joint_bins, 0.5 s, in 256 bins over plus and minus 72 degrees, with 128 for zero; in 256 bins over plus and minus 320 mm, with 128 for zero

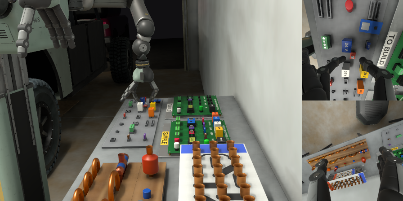R joints 160 58 -143 124 -84 32 51, 404 -358 374, 0 0 -100, 0 100 0, 126, tips 0 -75 145, 23 74 147, 0 74 147, -23 74 147. L joints 89 67 -121 126 -63 -18 -19, 351 322 50, 0 0 -100, 96 29 0, 33, tips 0 27 145, 23 -103 129, 0 -25 147, -23 -100 131. Torso joints 760. Base. Camera 928 -999 448, -37 89 -27, 93 37 -6

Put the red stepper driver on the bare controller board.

128 128 128 128 128 128 128 255 128 128 128 128 128 128 128 128 128 128 128 128 123 126 127 124 133 125 125 28 128 125 128 128 128 128 128 131 128 128 128 128 128 128 128 128
